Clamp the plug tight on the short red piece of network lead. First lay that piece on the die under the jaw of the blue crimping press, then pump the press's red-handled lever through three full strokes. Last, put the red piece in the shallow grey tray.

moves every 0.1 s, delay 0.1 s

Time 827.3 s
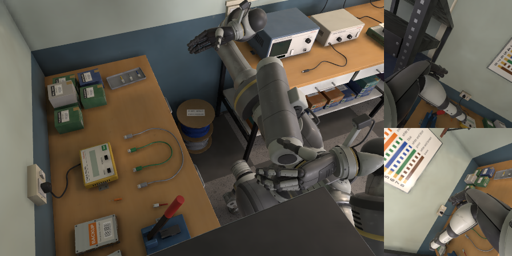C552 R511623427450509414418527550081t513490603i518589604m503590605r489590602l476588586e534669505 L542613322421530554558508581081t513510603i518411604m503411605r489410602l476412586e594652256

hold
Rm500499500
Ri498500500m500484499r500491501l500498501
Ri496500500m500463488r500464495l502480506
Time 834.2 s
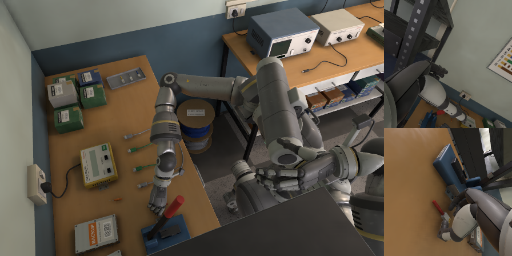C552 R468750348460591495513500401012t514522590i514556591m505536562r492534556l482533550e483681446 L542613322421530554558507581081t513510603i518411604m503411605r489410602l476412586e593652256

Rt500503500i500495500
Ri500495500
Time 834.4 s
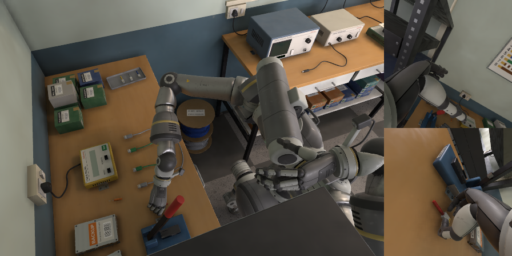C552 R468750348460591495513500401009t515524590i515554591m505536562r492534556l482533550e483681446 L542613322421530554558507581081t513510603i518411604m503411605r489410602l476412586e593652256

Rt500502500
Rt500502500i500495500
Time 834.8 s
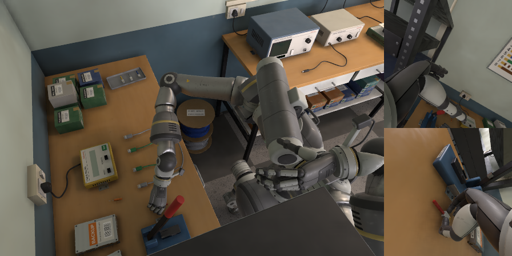C552 R468750348460591495513500401004t514527590i515548592m505536562r492534556l482533550e483681446 L542613322421530554558507581081t513510603i518411604m503411605r489410602l476412586e593652256

Rt500499500i500499500
Rt501502499i501497498m500500499r500500499l500500499
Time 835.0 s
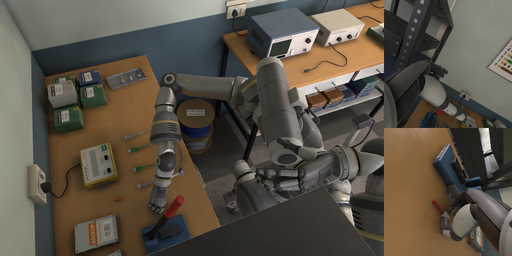C552 R468749348460591495513500401003t514527591i515548592m505536562r492534556l482533550e483681446 L542613322421530554558507581081t513510603i518411604m503411605r489410602l476412586e593652256

Rt501505497i501495496m500500497r500500497l501500498
Rt501506497
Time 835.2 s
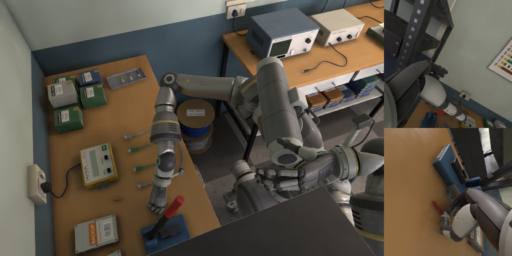C552 R468749348460591495513500401003t515527590i516547592m505537561r492534554l482533549e483681446 L542614322421530554558507581081t513510603i518411604m503411605r489410602l476412586e593652256

Rt501507497i501493497m500500497l501500498
R501496499m500500497r500500498l500500498
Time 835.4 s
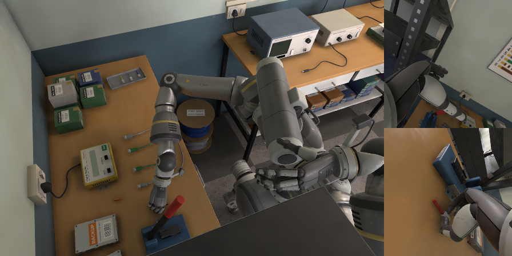C552 R468750348460591495513500401003t515527590i516547591m505537559r492534553l483533548e483681446 L542614322421530554558507581081t513510603i518411604m503411605r489410602l476412586e593652256

R501489499r500500498
R503479498500499500500m500500497r500500498l500500498
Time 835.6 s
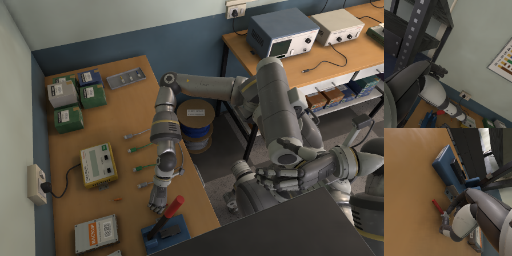C552 R469747348459591495513500401003t515527590i515547592m505537557r492533552l482533547e483680446 L542614322421530554558507581081t513510603i518411604m503411605r489410602l476412586e593652256

R507471495500498500500
R515469489500495502500t500507497m500500497r500500498l501501498
